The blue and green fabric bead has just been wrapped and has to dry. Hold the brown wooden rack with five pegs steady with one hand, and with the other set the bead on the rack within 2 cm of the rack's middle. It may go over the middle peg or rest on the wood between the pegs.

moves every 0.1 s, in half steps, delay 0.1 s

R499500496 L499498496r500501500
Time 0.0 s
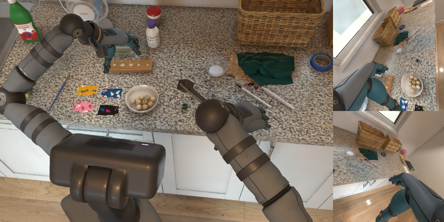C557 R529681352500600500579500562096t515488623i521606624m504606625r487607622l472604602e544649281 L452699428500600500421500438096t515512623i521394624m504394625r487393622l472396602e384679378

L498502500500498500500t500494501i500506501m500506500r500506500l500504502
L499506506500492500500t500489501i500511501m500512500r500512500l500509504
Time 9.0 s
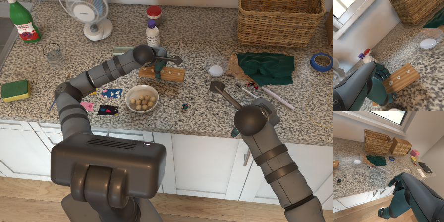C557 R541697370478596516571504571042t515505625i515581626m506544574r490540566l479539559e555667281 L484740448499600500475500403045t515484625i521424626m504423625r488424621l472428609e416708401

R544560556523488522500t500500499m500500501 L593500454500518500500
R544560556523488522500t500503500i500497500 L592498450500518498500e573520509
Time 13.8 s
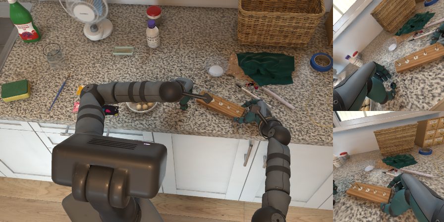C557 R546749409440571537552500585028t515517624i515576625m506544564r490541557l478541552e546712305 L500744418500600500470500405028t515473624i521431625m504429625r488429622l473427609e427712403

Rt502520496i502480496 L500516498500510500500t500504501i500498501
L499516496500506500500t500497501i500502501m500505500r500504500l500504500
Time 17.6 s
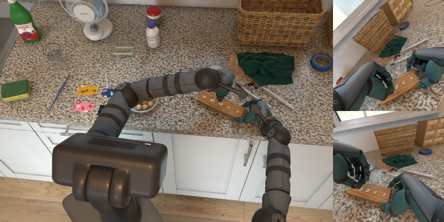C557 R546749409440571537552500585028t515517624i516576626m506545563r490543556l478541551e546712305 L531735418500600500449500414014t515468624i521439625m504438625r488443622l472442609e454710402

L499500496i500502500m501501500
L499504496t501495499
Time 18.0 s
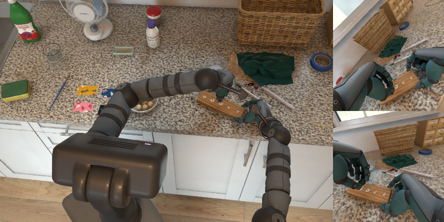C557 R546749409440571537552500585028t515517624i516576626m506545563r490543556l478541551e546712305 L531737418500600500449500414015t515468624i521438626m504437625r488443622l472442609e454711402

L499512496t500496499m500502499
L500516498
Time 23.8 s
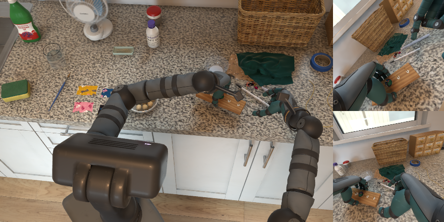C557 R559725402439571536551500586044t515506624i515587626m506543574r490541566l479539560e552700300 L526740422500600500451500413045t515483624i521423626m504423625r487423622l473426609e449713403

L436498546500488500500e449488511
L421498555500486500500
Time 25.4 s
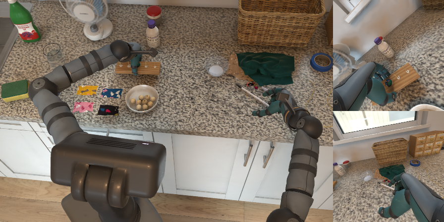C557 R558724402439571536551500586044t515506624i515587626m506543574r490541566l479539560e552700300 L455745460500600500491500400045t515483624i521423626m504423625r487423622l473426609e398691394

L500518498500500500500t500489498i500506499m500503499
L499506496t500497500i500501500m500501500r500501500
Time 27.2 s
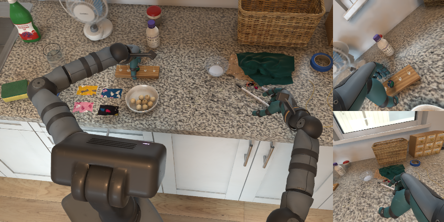C557 R558725402439571536551500586044t515506624i515587626m506543574r490541566l479539560e552700300 L455741460500600500491500400068t515495624i521412626m504412625r487411622l473410609e398691394

L497418484
L496412470
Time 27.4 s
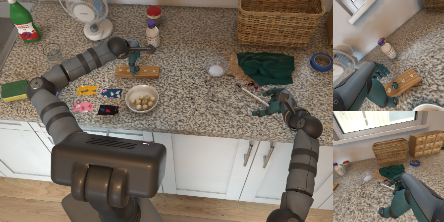C557 R558725402439571536551500586044t515506624i515587626m506543574r490541566l479539560e552700300 L454734459500600500492500400068t515495624i521412626m504412625r487411622l473410609e397690393

L493424448
L488444433e475480479
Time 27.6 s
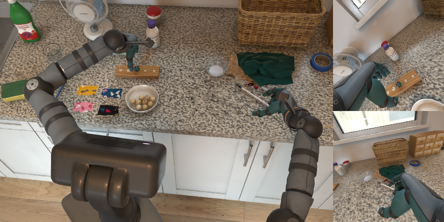C557 R558725402439571536551500586044t515506624i515587626m506543574r490541566l479539560e552700300 L454725454500600500491500400068t515495624i521412626m504412625r487411622l473410609e395687391

L490464443e482488483
L494480462e492492491
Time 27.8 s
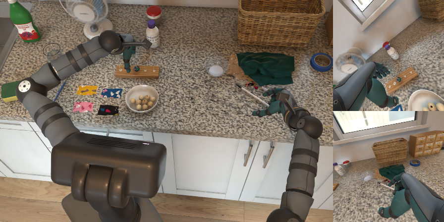C557 R558724401439571536551500586044t515506624i515587626m506543574r490541566l479539560e552700300 L453720446500600500491500400068t515495624i521412626m504412625r487411622l473410609e392685389

L498492480
hold
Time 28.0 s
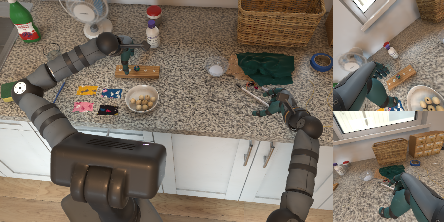C557 R558725402439571536551500586044t515506624i515587626m506543574r490541566l479539560e552700301 L452720445500600500491500400068t515495624i521412626m504412625r487411622l473410609e391684388

hold
hold
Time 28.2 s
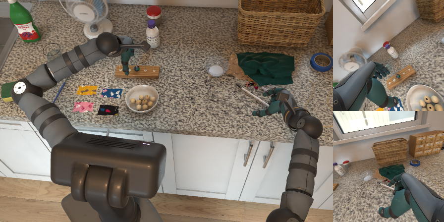C557 R558725402439571536551500586044t515506624i515587626m506543574r490541566l479539560e552700301 L452720445500600500491500400068t515495624i521412626m504412625r487411622l473410609e391684388

hold
hold
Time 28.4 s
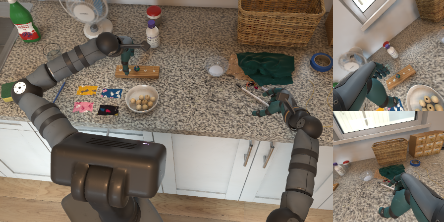C557 R558725402439571536551500586044t515506624i515587626m506543574r490541566l479539560e552700301 L452720445500600500491500400068t515495624i521412626m504412625r487411622l473410609e391684388

hold
hold
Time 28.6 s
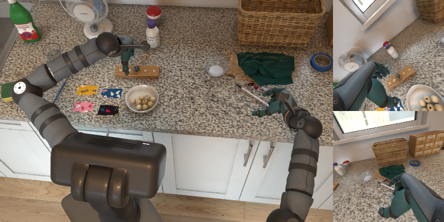C557 R558725402439571536551500586044t515506624i515587626m506543574r490541566l479539560e552700301 L452720445500600500491500400068t515495624i521412626m504412625r487411622l473410609e391684388

hold
hold
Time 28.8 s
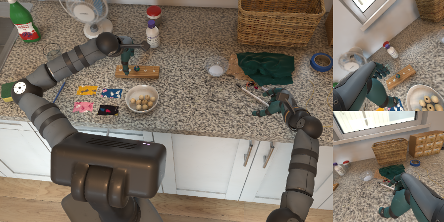C557 R558725402439571536551500586044t515506624i515587626m506543574r490541566l479539560e552700301 L452720445500600500491500400068t515495624i521412626m504412625r487411622l473410609e391684388

done
